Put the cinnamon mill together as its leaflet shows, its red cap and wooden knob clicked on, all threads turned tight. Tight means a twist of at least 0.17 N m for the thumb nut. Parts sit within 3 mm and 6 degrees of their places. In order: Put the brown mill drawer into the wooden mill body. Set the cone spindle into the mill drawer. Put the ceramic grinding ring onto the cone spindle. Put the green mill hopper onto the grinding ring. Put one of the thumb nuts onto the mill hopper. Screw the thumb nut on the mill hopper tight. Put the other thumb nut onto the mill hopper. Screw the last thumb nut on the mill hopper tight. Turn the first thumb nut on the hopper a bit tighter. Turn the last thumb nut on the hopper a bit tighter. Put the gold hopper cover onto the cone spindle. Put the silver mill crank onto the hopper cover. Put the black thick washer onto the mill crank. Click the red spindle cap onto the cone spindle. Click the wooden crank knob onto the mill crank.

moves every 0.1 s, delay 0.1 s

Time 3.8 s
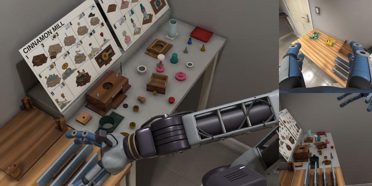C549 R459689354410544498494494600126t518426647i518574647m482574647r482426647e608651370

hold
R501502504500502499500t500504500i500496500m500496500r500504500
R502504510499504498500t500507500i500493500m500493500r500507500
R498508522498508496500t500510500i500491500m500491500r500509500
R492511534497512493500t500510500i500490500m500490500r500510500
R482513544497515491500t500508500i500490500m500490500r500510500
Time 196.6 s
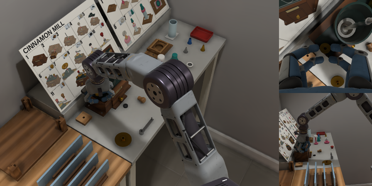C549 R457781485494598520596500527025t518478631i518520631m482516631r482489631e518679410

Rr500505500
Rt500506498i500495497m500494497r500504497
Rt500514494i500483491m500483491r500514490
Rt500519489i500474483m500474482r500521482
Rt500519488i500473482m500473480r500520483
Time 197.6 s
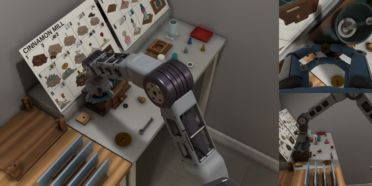C549 R457781485494598520596500528018t519483631i518518630m482509628r482498627e518679410

R500500500500501500500t500509495i500485492m500491495r500508495
R500500500500505500500t500511494i500482490m500488493r500511493
R499500500500510500500t500513492i500479488m500486491r500513490
R498500500500513500500t500515491i500477486m500483489r500516488
R498500500500513500500t500517489i500474483m500481487r500518486
R499500500500509500500t500518488i500472481m500479485r500520484
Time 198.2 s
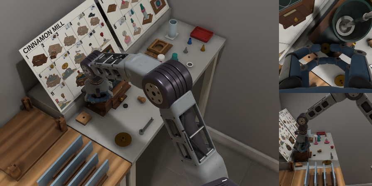C549 R456781485496598521599500517018t519483630i518517630m482509628r482498627e517680410

Rt499519487i500471480m500478483r500521482
Rt499519488
hold
R500499500500501500500
R499499500500507500500
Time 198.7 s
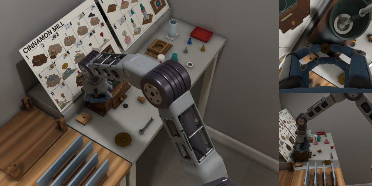C549 R456782485498598521600500509017t518484630i518517630m482509628r482498627e516680410

R499499500500513500500
R498500500500516500500
R498500500500516500500
R498500500500517500500
R498500500500517500500
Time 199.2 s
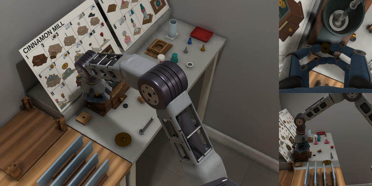C549 R455781485502598521599501487017t518484630i518517630m482509628r482498627e514681411

R498500501500517500500
R498500500500516500500
R499500499500510500500
hold
hold
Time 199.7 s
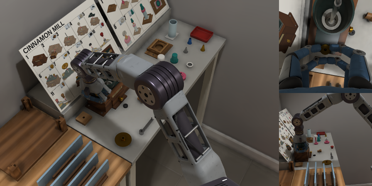C549 R455781486507598520594501465016t518484630i518516630m482509628r482498627e512683412

Rt500515491i500478486m500482488r500517487
R499500497t500505497i500491496m500493496r500506496
Rt500499500i500499500m500499500r500501500
R499500498500499500500i500499500m500501500r500499500
R500500498500492500500i500500499
R502500498500482500500t500500499m500500499r500499499
R504500498500473500500t500498499i500501499m500502499r500498500
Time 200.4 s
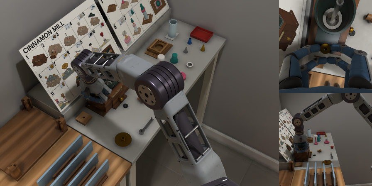C549 R455781486506598520595501468021t518481631i518519631m482510629r482497628e512683412

R504500499500469500500t500494499i500505499m500507500r500491501
R505500500500467500500t500491501i500510499m500512501r500484502
R505500500500468500500t500495500i500508500m500511502r500483502
R504500500501479500500t501500500i500503500m500507502r500488502
R501501500i500499500
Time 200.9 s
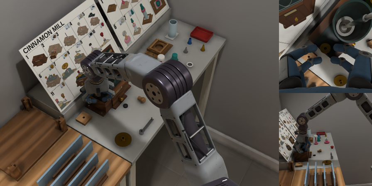C549 R457781485495598520597500524038t518473631i518527630m482522629r482481630e517679410

Ri500497501
Rt500501500
Rt499504500i500499500m500499500r500502500
Rt499505500i500496500m500495500r500505500
Ri500495500
Rt500503500i500495500m500495500r500505500
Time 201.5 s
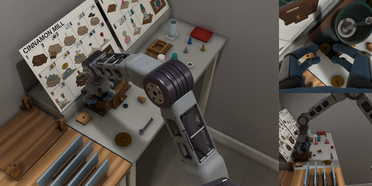C549 R457781485494598521596500527029t518479630i518524631m482522630r482479630e518679410

Rt500502500i500495500m500495500r500505500
Rt500499500i500495500m500495500r500505500
Rt500497500i500499500m500495500r500505500
Ri500500499m500501500r500505500
Rm500501500r500505500
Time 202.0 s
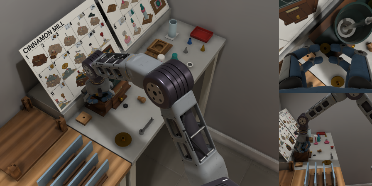C549 R457781485494598521596500527023t518479631i518519631m482515631r482486630e518679410

Rr500505500
Rr500505500
Rr500505500
Rt500506498i500494497m500494497r500504497
Rt500514494i500483491m500483490r500514490
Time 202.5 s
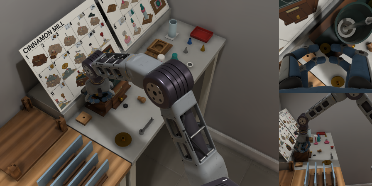C549 R457781485494598521596500527026t518478631i518520631m482516631r482493631e518679410

Rt500520489i500474483m500474482r500521482
Ri500475484
Rt501513494i500480489m500486492r500513491
Rt501508496i500485493m500491496r500508495
Rt501507496i500487494m500493496r500506496
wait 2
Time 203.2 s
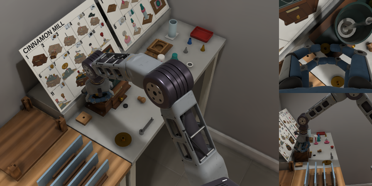C549 R457782485494598521596500527019t519482630i518518630m482509627r482498627e518679410

R499499500499505500500m500493496
R499499499499510500500
R498499499500513500500
R498499499500512500500
R499500500500508500500
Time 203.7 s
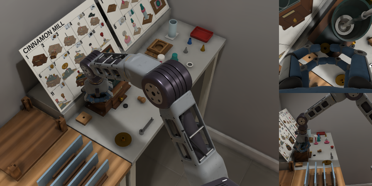C549 R456781485496598521599500516019t519482630i518517630m482509627r482498627e517680410

hold
Rt500510495i500485492m500490495r500509494
Rt500512494i500482490m500488493r500512492
R500500500500501500500t499514491i500478486m500484489r500515488
R499499500500506500500t499516490i500476484m500482487r500518486
R498499500500511500500t500518489i500474482m500480485r500520484
R498499500500513500500t501514492i500478486m500484489r500516488
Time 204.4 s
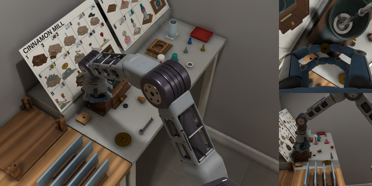C549 R456782485498598521600500506018t518483629i518517630m482509627r482498627e516680410

R498499500500512500500t501510495i500483491m500489494r500511493
R499499500501508500500t500512494i500481489m500487492r500513491
Rt500514492i500478486m500484489r500515488
R500499499500501500500t499516490i500476483m500482487r500517486
Rt499517489i501473481m500479485r500520484
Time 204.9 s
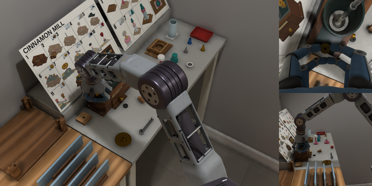C549 R455781485502598521600500490018t519483630i518517630m482509627r482498627e514681411

Rt500517489
R500499500500502500500
R499499500501506500500
R498499500501511500500
R498499500500513500500
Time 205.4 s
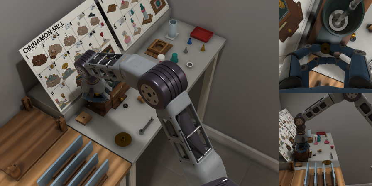C549 R455782485502598521599500487017t519483629i518517630m482509627r482498627e514682411

R498499499500513500500
R498500498500509500500
hold
hold
Rt499513492i501480487m500484489r500516488
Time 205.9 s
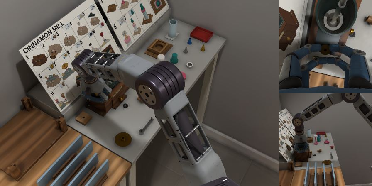C549 R455782486506598520596500471016t519484629i518516630m482509627r482498627e513683412

R499499497t500504498i500492497m500494497r500506497
Rt501500500i500499500m500499500r500501500
R499500497500499500500t501500500i500499500m500501500r500499500
R500500497500492500500t500500499i500500499
R502500498500484500500t500499499m500500499r500499499
R503500498500477500500t500497500i500501499m500502500r500497500
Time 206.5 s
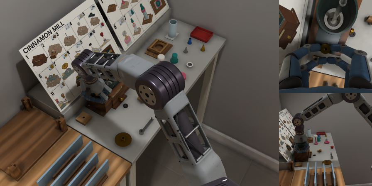C549 R455781486505598520596501472020t520482630i518519631m482510628r482497628e513682412

R504501499500472500500t500493501i500505499m500508501r500491501
R505500500501470500500t499491501i500508499m500512502r500485502
R505500501500472500500t499495500i500508499r500484502
R503500501500482500500t499500500i500503500r500488502
Rt499503500i500499501m500503501
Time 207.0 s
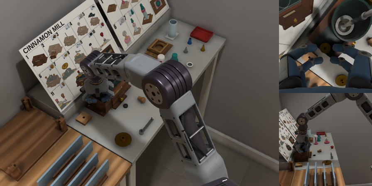C549 R456781485496598521599500517035t519474631i518525630m482519630r482486629e517679410

Ri500497501
R500500500500500500500
Rm500501500r500499500
Rt500502500i500499500m500498500r500502500
Rt500505500i500495500m500495500r500505500
hold
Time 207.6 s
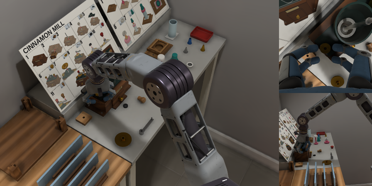C549 R457781485494598520596500527032t518476631i518524631m482523631r482477630e518679410

Rt500504500i500495500m500495500r500505500
Ri500495500m500495500r500505500
Rt500497500i500495500m500495500r500505500
Ri500500499m500495500r500505500
Ri500501499m500498500r500505500
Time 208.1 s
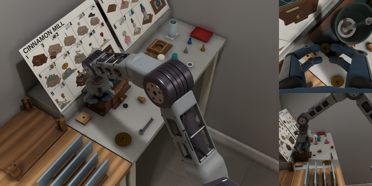C549 R457781485494598520596500527022t518481631i518519631m482516631r482484630e518679410

Rm500501500r500505500
Rr500505500
Rr500505500
Rr500505500
Rt500507498i500495498m500494497r500504497
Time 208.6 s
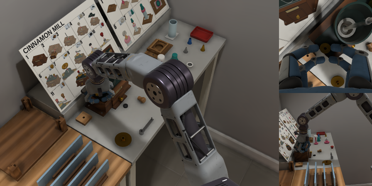C549 R457781485494598520596500527026t518477631i518520630m482516631r482491631e518679410

Rt500514494i500484492m500483490r500513490
Rt500519489i500475484m500474482r500521482
Rt501519488i500474482m500476482r500520483
Rt501516491i500476486m500481489r500517488
Rt501515493i500477487m500482490
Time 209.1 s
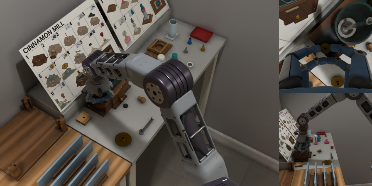C549 R457782485494598520596500527018t517483629i518517629m482509627r482498627e518679410

Rt499517491i500475485m500480487r500519486
Rt499519488i500473481m500478483r500522482
Ri500472481
hold
R500499499500505500500
R500499498500510500500
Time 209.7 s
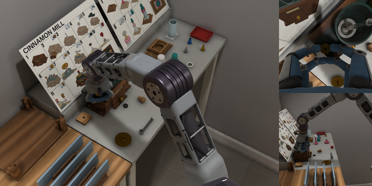C549 R457782486494598520596500527018t518484630i518517630m482508628r482497628e518679410

R499499498500513500500
R499499498500513500500
hold
R500499499500503500500
hold
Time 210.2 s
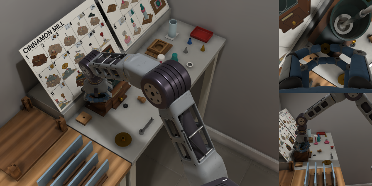C549 R456781485497598521600501510017t517484630i518517630m482508628r482498628e516680410

hold
R500500500501506500500
R499500500501511500500
R498499500500514500500
R498499500500513500500
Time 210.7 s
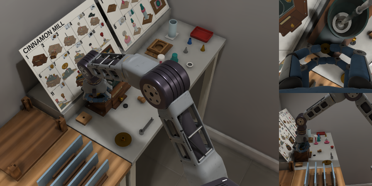C549 R456782485499598521600501500017t517484630i518517630m482508628r482498628e516680410

R499499500500509500500
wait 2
Rt501514491i500478486m500482488r500517487
Rt500505497i500491496m500493496r500507496
Rt500499500i500499500m500499500r500501500
Ri500500501m500501500r500499500
Ri500500499
Rt500500499i500500499m500500499r500499499
